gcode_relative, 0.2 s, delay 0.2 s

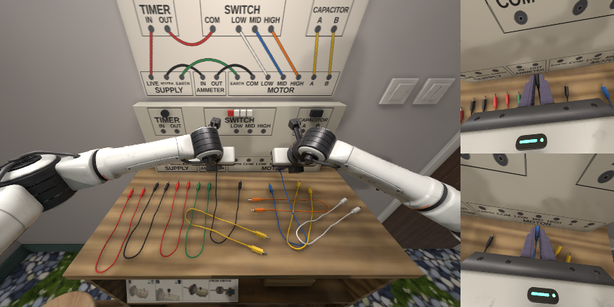R 615 -180 945, 63 1 -77, 2 -100 0, 12. L 614 60 947, 64 1 -77, 1 -100 0, 12. Base. Head 1 35. Camera 159 2 1323, 82 1 -57, 2 -100 0

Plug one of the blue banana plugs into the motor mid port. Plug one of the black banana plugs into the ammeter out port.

T1 G91 G1 X0.5 Y0.0 Z-0.3 A0.0 B0.0 C0.0 S0.0
T2 G91 G1 X0.5 Y0.0 Z-0.2 A0.0 B0.0 C0.0 S0.0
